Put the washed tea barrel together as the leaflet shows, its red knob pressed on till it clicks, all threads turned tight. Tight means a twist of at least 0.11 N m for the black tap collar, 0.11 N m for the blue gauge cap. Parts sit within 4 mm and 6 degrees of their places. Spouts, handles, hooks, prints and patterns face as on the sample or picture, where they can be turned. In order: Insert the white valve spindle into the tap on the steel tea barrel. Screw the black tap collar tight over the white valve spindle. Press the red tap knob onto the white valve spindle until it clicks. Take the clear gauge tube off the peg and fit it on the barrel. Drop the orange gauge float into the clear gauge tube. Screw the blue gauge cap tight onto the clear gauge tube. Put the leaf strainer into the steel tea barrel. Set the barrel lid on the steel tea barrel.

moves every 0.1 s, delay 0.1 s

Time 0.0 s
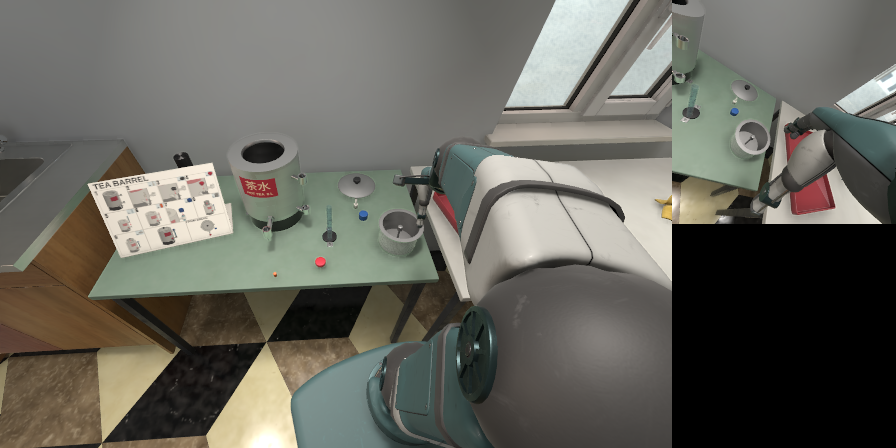C548 R555610369499600500526500597096t515488623i521606624m504606625e532529259

hold
Rm500498500
Ri498500500m500481499
Ri496500500m500456485
Ri495500500m501444462
Rm502457456
Ri498500500m502481468
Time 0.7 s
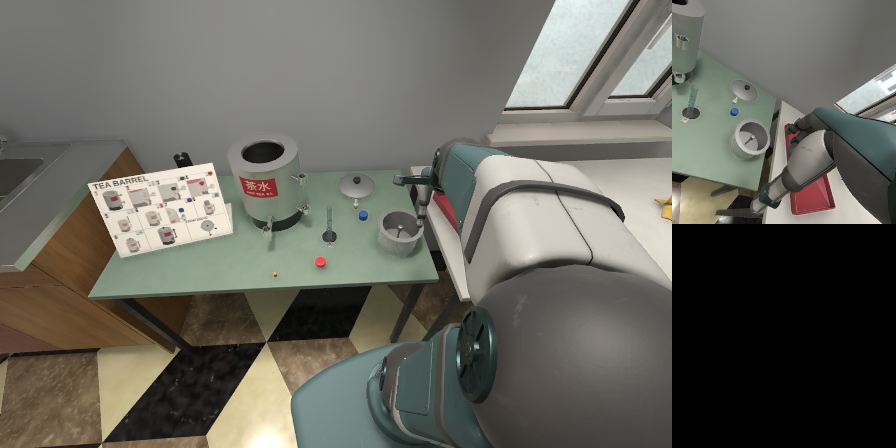C548 R555610369499600500526500597076t515488623i517605624m505554601e532529259

hold
Rm501498493
Rt500501500i499499500m500500495
R499504506t500511501i499489501
R496511514500499501500t500514501
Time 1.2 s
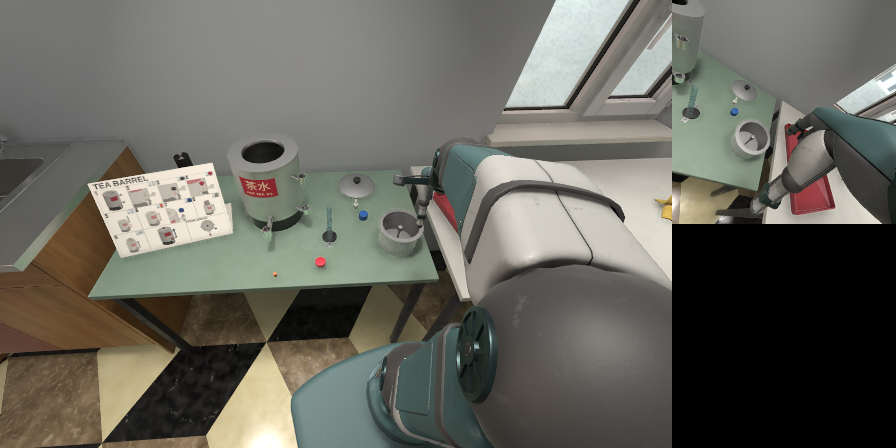C548 R555610370499600500526500597070t515489623i515604624m506543575e532529259

R494520526501499502500t500515501i500485501
R491527535501499502500t500513500i500487500
R490530540501498502500t500513500i500487500
R489531542501499502500t500513500i500489500
R488532542502500503500t500512500i500488500
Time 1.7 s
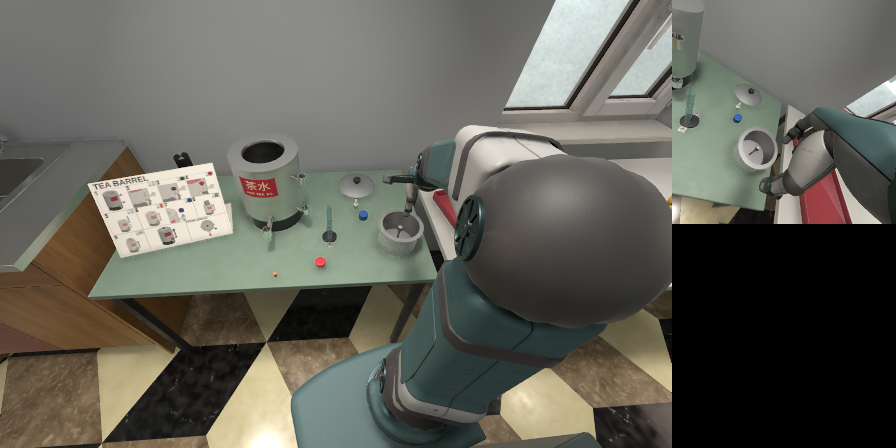C548 R552621384496600501524500597040t515508624i515584625m506544575e536528278

R488532542502500503500t500510500i500488500
R489532542502500502500t500509500i500488500
R488532542502500502500t500509500i500495500
R488531542502500503500t500502500i500495500
R489531542t500503500
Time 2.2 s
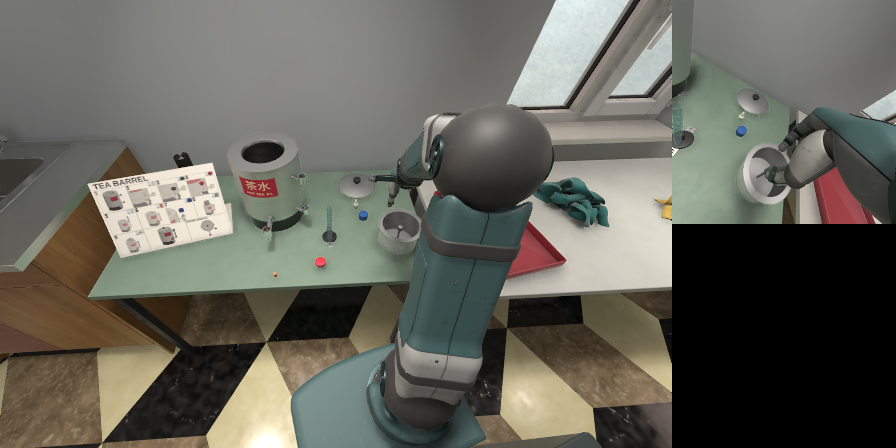C548 R545640408491600502523500597015t515525625i515568625m506544574e539533306

R489532542501501503500t500503499i500495499
R489532542501501503500t501514496i502486496m500500497
R489531542502501503500t500505499i501495499m500500499
R489531542502501503500t501510497i502490497m500500497
R489532542502501503500t499494502i498508502m500500502
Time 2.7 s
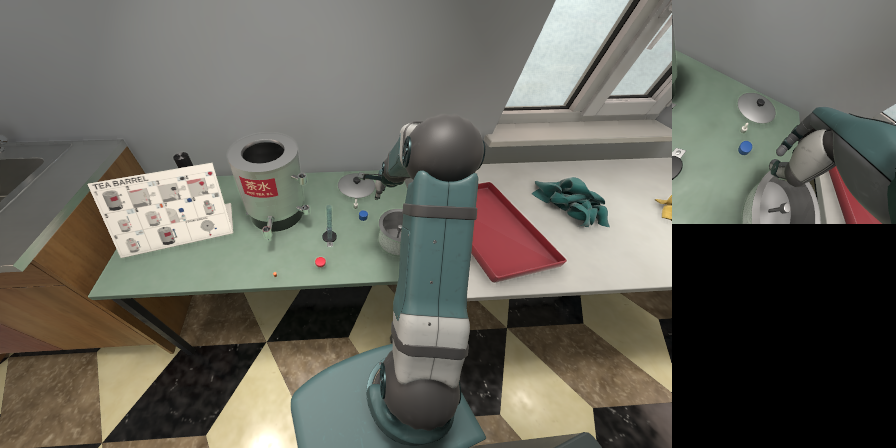C548 R539657431486599504525500597002t516534622i516558623m506544573e539547330

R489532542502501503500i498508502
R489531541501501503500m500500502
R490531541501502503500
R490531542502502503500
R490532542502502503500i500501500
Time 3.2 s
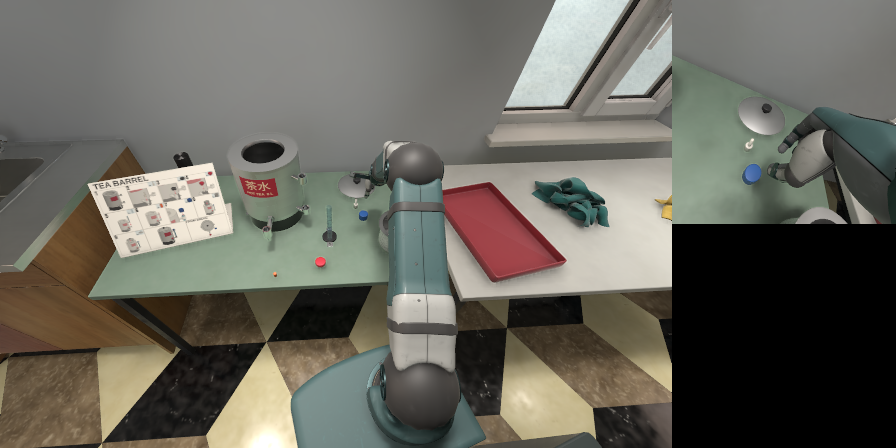C548 R533674453481598505527501596011t515528624i515565625m506544574e538569348

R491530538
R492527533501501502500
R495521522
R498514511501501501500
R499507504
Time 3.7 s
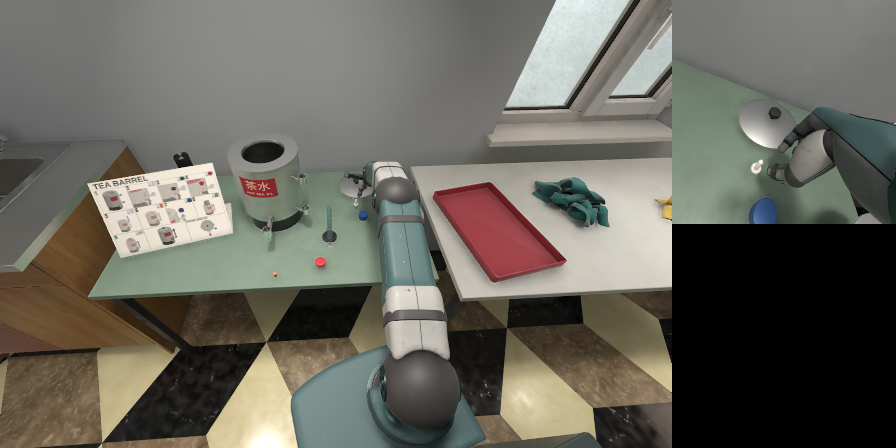C548 R529688469478597506529501596011t515528624i515565625m506544574e536595358

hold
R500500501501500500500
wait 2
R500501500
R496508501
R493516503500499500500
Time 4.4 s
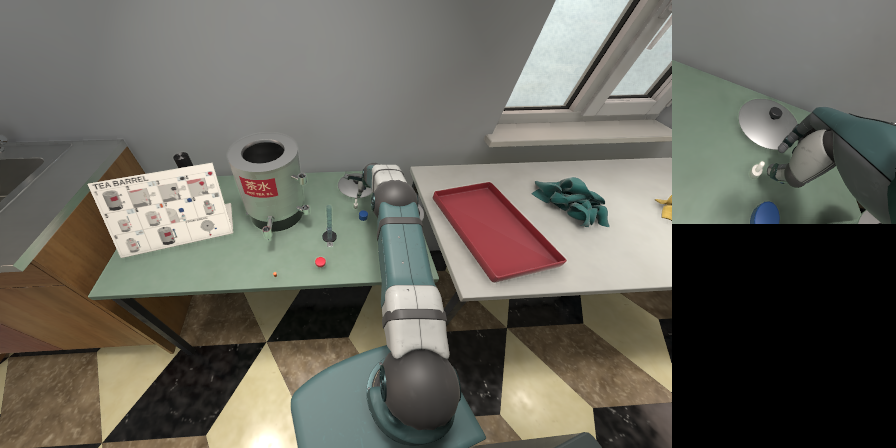C548 R528689470477597507529500596011t515528624i515565625m506544574e536598359

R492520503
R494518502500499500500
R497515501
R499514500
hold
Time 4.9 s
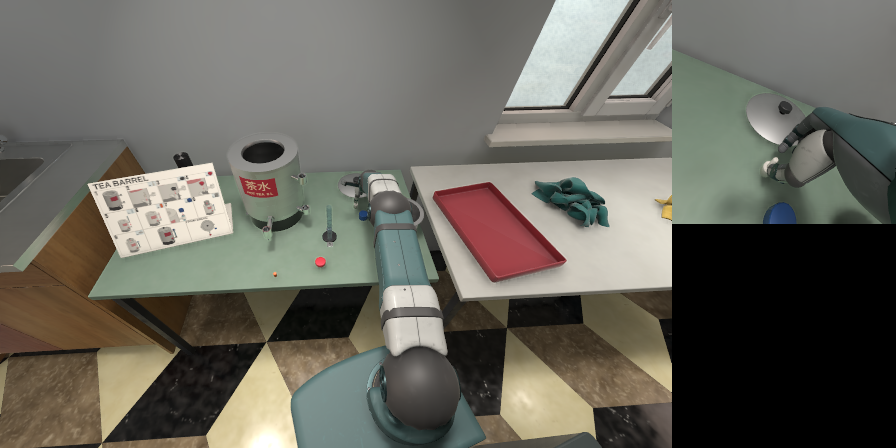C548 R525698471477597506528500596011t515528624i515565625m506544574e534607360

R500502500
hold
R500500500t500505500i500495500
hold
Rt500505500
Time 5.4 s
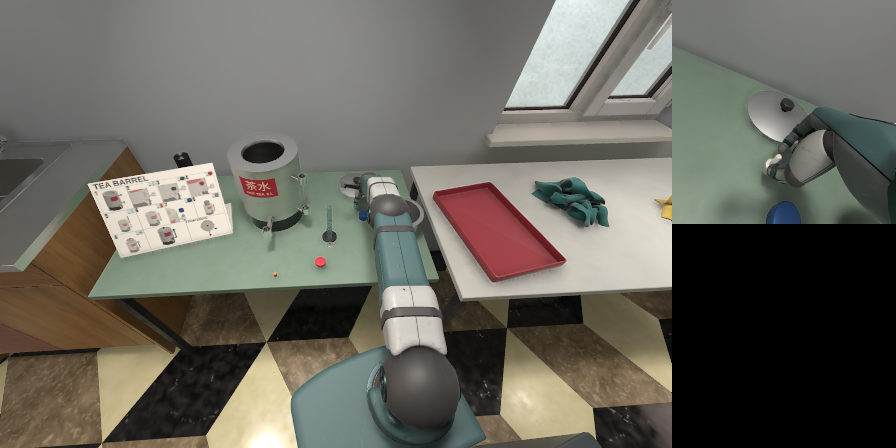C548 R525700471477597506528500596011t515528624i515565625m506544574e534609360

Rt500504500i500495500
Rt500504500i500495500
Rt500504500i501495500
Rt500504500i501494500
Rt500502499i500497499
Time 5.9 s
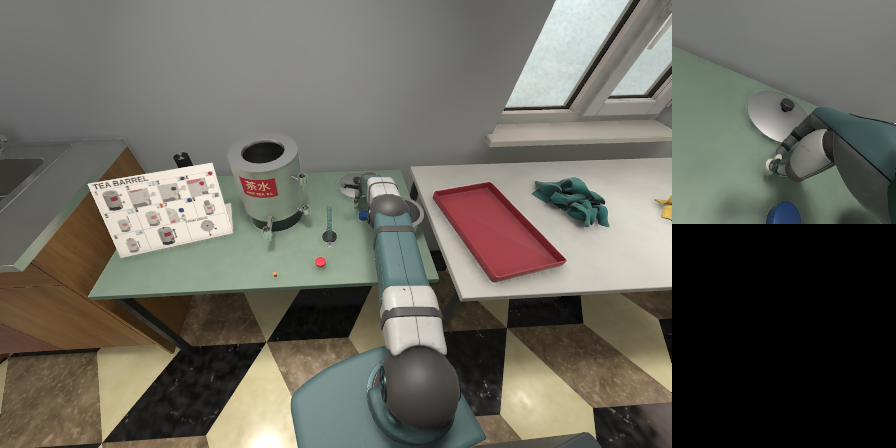C548 R525700471477597506528500596000t515535624i516557626m506544574e534609360

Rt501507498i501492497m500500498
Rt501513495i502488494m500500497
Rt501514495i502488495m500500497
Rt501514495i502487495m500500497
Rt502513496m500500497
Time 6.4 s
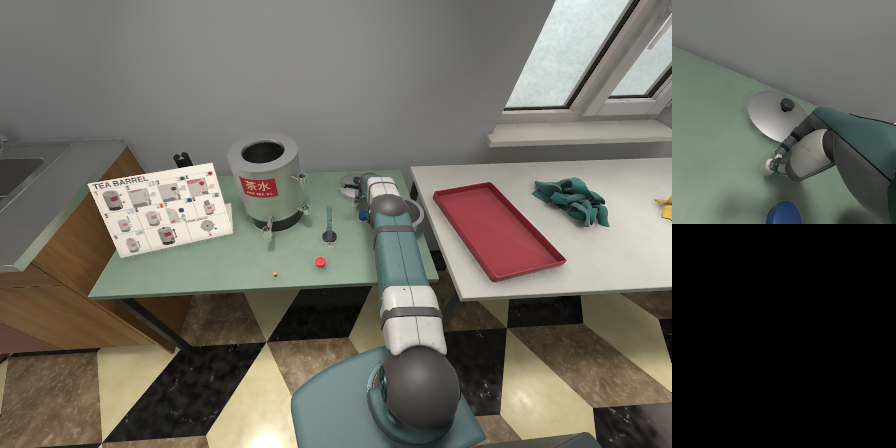C548 R525700471477597506528500596000t515537624i516555625m506544572e534609360

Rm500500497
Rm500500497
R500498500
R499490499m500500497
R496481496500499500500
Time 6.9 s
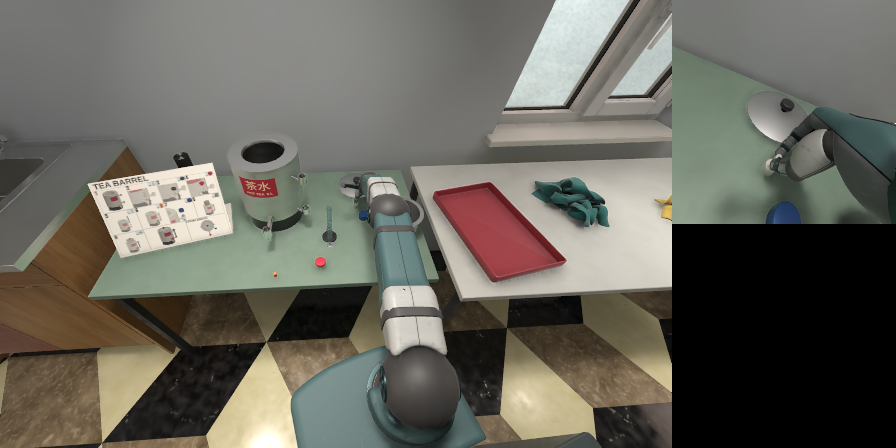C548 R525699471477597506528500596000t515537624i516555625m506544567e534609360

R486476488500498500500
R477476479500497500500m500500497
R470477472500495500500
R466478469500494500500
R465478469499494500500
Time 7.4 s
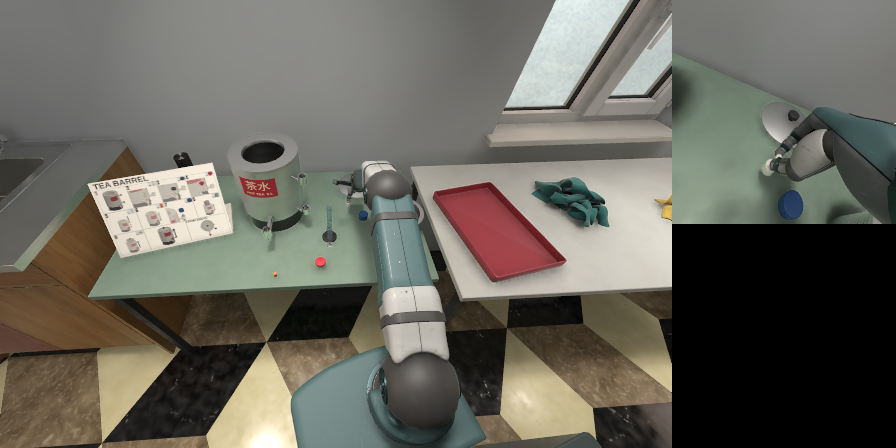C548 R515687461477597506522499597000t515537624i516555625m506544563e530590357

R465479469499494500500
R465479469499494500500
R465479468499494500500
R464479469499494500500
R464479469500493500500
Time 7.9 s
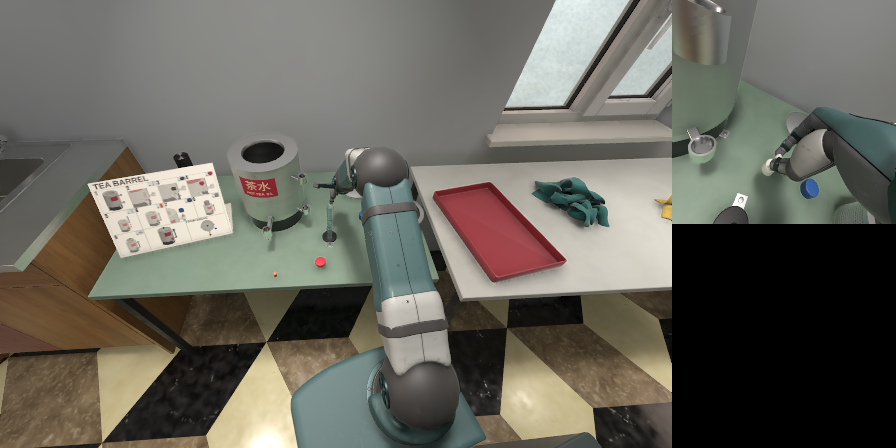C548 R497676444477597503511500599000t515537624i516555625m507544563e523570348

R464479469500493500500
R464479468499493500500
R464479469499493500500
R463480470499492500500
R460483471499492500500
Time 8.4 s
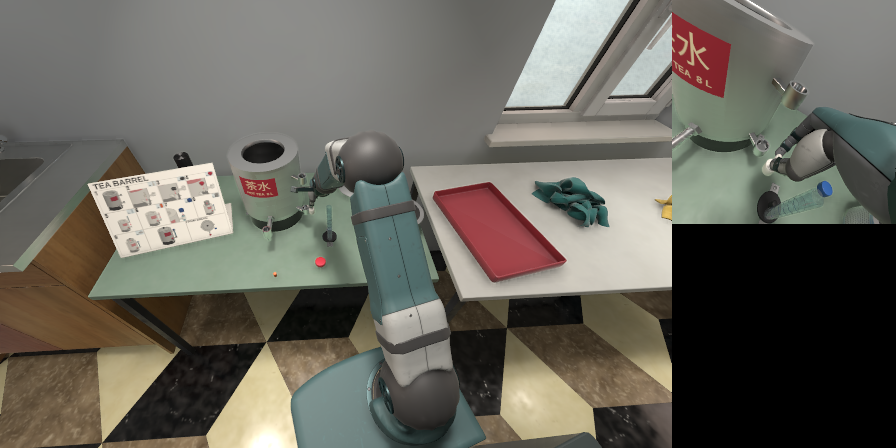C548 R479664427476597500498500600000t515537624i516555625m507544563e517557337

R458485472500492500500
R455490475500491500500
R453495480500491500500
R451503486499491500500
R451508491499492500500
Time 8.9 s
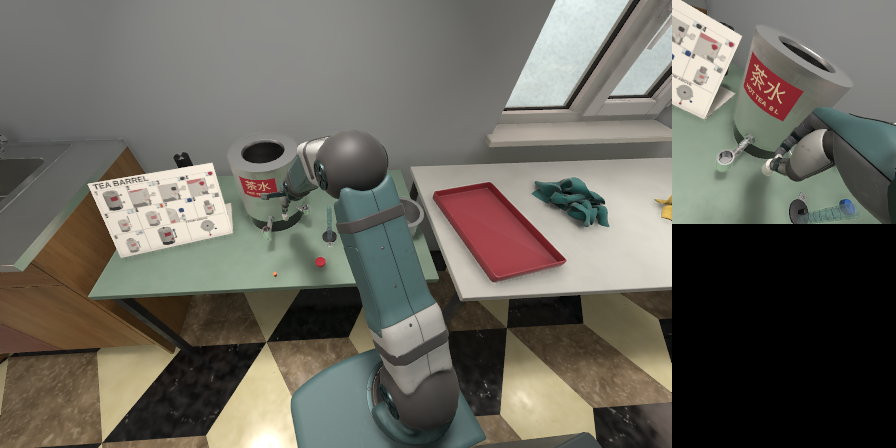C548 R456659414477597496482500598000t515537624i516555625m507544563e509552329

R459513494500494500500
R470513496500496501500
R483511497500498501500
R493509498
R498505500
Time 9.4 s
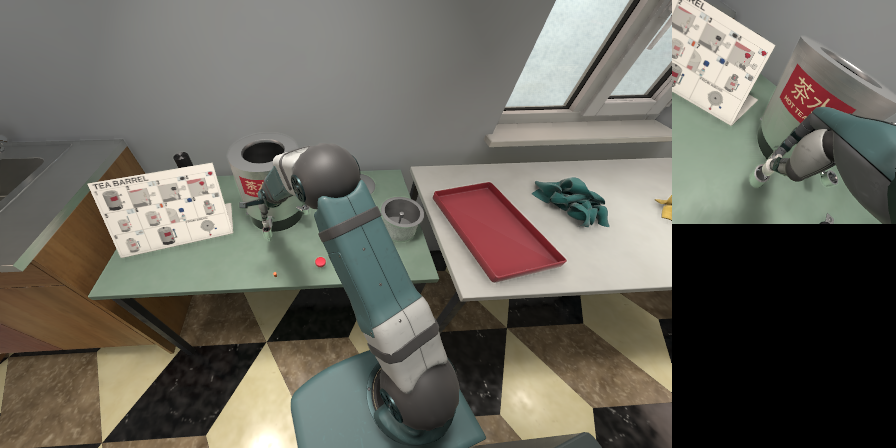C548 R440665411477597493474500596000t515537624i516555625m507544563e500559331

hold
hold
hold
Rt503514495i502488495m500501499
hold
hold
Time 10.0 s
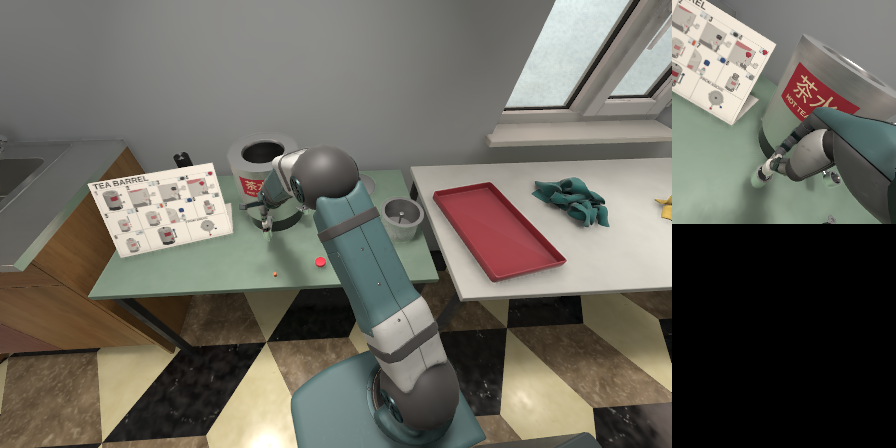C548 R440666412477597494474500597000t515537624i516555625m507545563e500559331

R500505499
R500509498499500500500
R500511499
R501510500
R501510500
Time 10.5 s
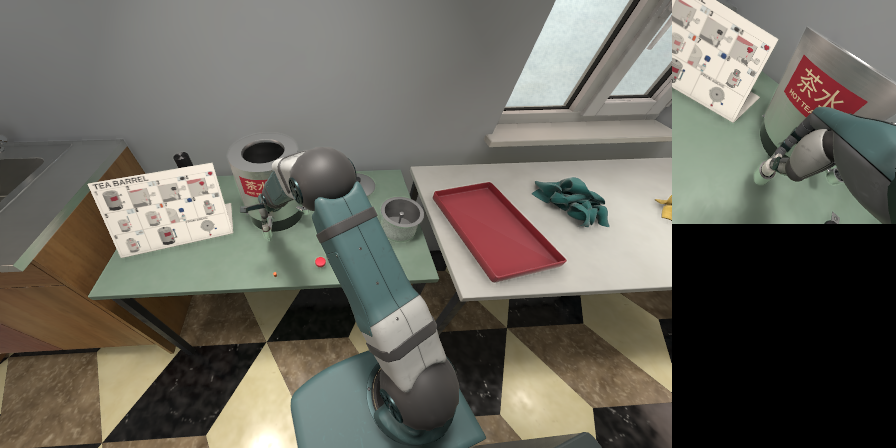C548 R440669411477597493474501597000t516537624i516555625m507545562e499561332

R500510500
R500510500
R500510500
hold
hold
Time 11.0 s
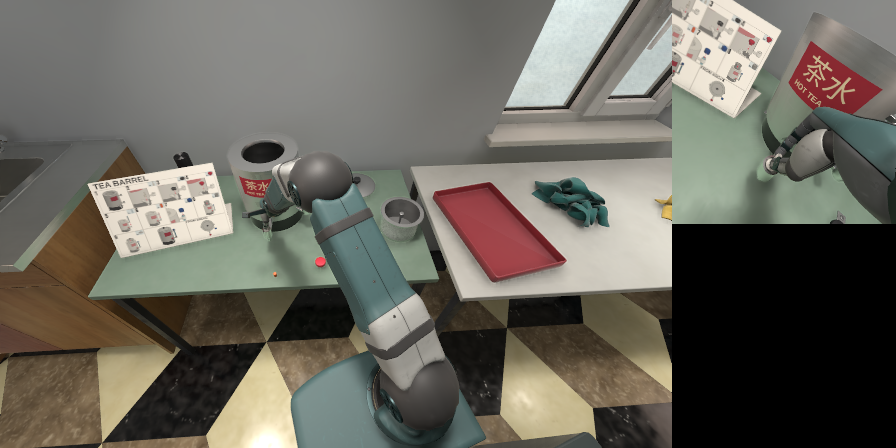C548 R440675411477597493474501597000t516537624i516556625m507545562e498564334

hold
Rt502510497i502490497
Rt500503499i500497499
Rt500499500i500501500
Rt500497500i499503500
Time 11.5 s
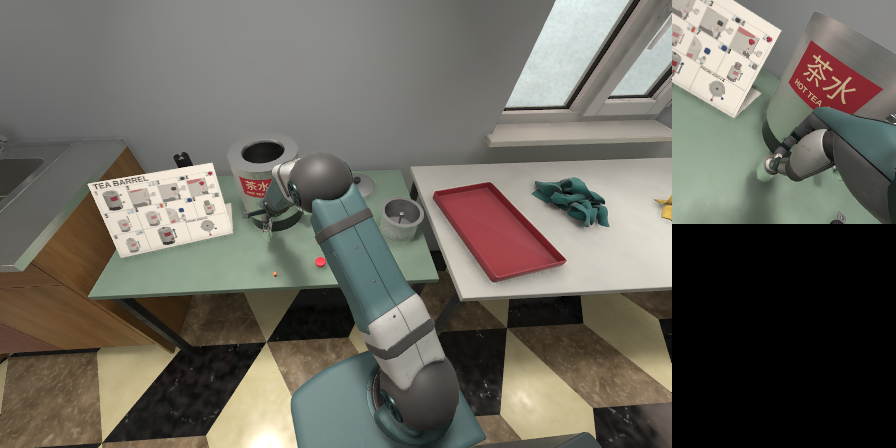C548 R440675411477597493474501597000t515536624i516556626m507545562e498564334

Rt500495500i499505500
Rt500492500i499509500m500499505
Rt500494500i500507500m500499504
Ri500504500m500499508
Rm500500505
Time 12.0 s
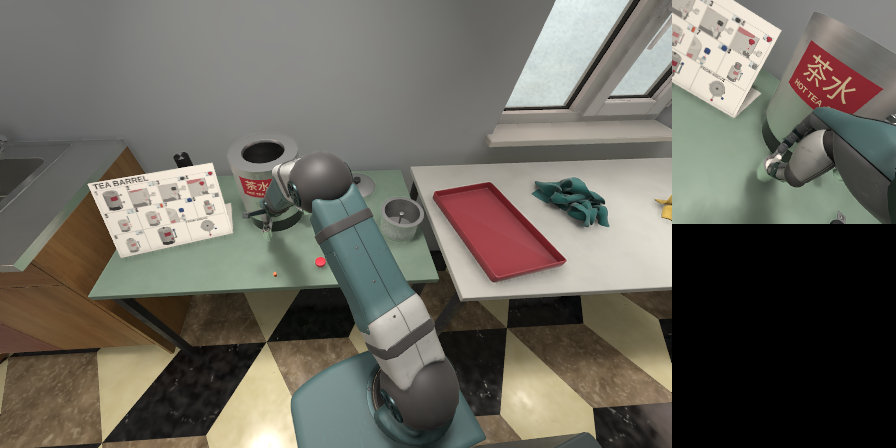C548 R440675411477597493474501597011t515529624i515565625m507544566e498564334

Rm500500504
Rm500500502
Rm500500502
Rm500500502
Rm500500502
hold
R500499500m499500502
R500490500
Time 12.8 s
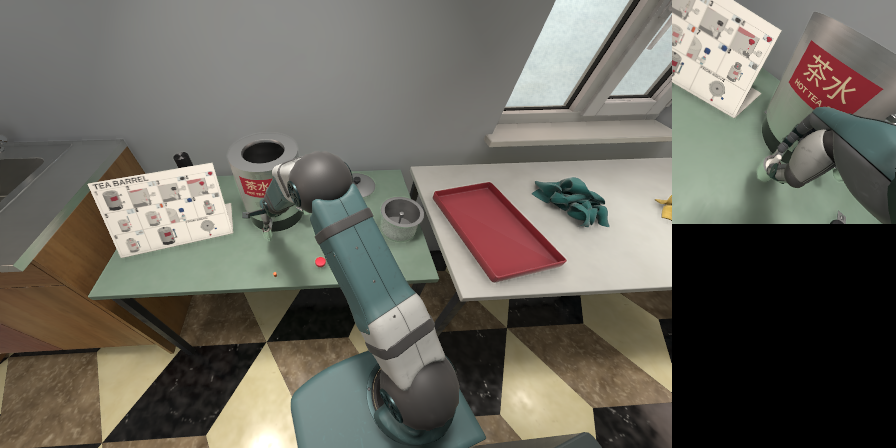C548 R440675411477597493474501597011t515528624i516565625m507544573e498564334

R500478500
R499465500500501501500
R498457500500502502500
R497452501500502502500
R496449503500502502500
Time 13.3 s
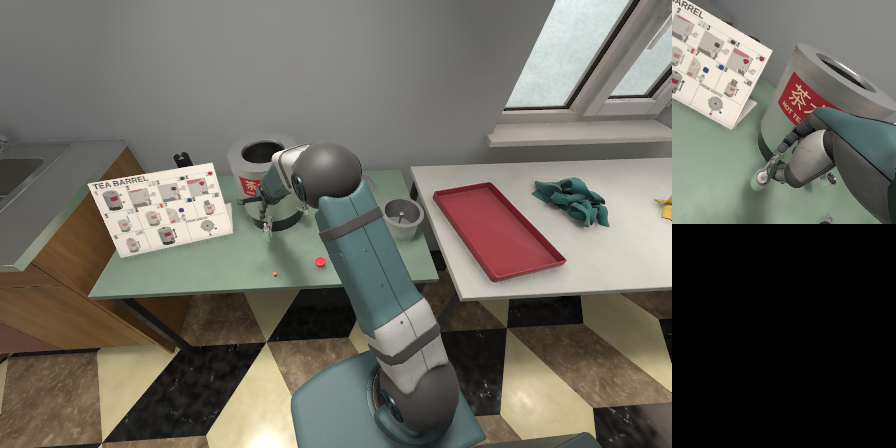C548 R439661411475597493475500597011t515528624i516565625m506544574e501557329

R493449507499502502500
R489451511499502502500
R486453516
R484455520500501502500
R482458523500502502500
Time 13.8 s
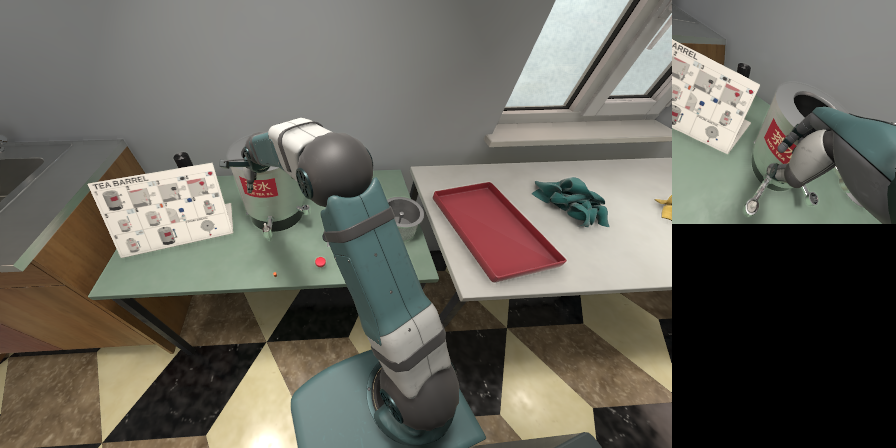C548 R435635416472596493479500598011t515528624i516565625m506544574e504551324

R480460525500502502500
R480461525500501502500
R480463525500501502500
R484470520
R489480514500501501500
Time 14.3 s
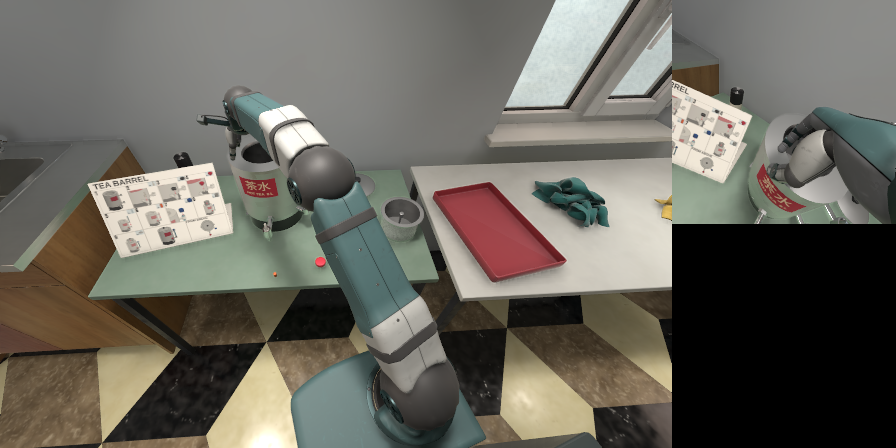C548 R423611430469595494481501598011t515528624i516565625m506544574e499560331

R495489507
R498496503501500501500
hold
R500499500
hold
